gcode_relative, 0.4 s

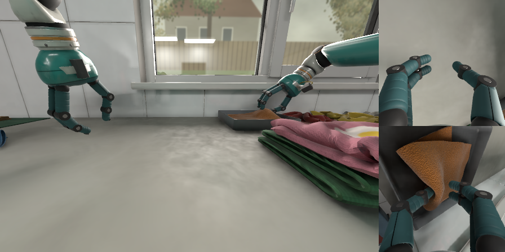R 697 -310 844, 16 62 -77, -12 79 60, 27, tips 0 -23 146, 12 21 147, -12 21 147. L 479 229 841, 31 0 -95, 86 -42 28, 39, tips 0 29 146, 12 -28 147, -12 -28 147. Base. Head 0 15. Camera 183 0 907, 97 0 -26, 0 -100 0

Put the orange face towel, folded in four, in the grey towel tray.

T1 G91 G1 X-1.2 Y-16.9 Z16.7 A0.0 B0.0 C0.0 S39.2
T1 M100 (thumb) 0.0 -1.6 0.6
T1 M100 (index) 0.0 3.9 0.3
T1 M100 (middle) 0.0 2.3 0.4
T2 G91 G1 X0.0 Y0.0 Z0.0 A0.0 B0.0 C0.0 S39.0
